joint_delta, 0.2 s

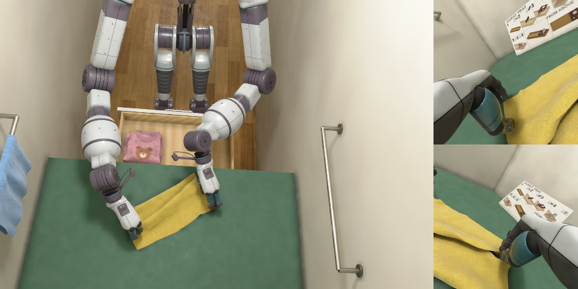R joints 34 19 -16 74 43 -48 -24, 823 -203 830, 23 11 -97, 86 45 25, 0, tips 22 49 154, 32 66 155, 6 63 153. L joints 29 16 -42 96 -19 -80 67, 697 82 830, 22 9 -97, -88 -41 -24, 50, tips 21 -23 153, 30 -93 154, 6 -94 154. Torso joints 570. Base. Camera 1246 -87 2385, -45 13 -88, 6 99 11

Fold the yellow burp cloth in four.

R506499499496499498500500t502528489i497481492m501494497 L503500501491498508502501t500501500i500500500m500500500
